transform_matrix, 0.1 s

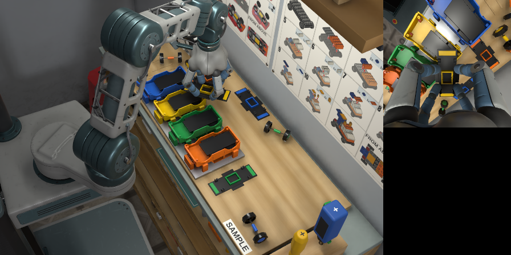R 498 48 125, 1 0 -100, 100 2 1, 50, tips 0 -34 158, 35 0 158, 0 35 158, -34 0 158. Base. Camera 51 -813 1135, 26 57 -78, 91 -42 0
matrix: -0.021 1.000 0.008 0.498 1.000 0.021 -0.002 0.048 -0.002 0.008 -1.000 0.125; gripper: 0.050; thumb: 0.000 -0.034 0.158; index: 0.035 0.000 0.158; middle: 0.000 0.035 0.158; ring: -0.034 0.000 0.158
base: 0.000 0.000 0.000

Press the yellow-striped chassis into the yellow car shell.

matrix: -0.362 0.932 -0.001 0.467 0.932 0.362 0.003 0.059 0.003 0.001 -1.000 0.125; gripper: 0.035; thumb: 0.000 -0.027 0.156; index: 0.027 0.000 0.155; middle: 0.000 0.024 0.155; ring: -0.025 0.000 0.154
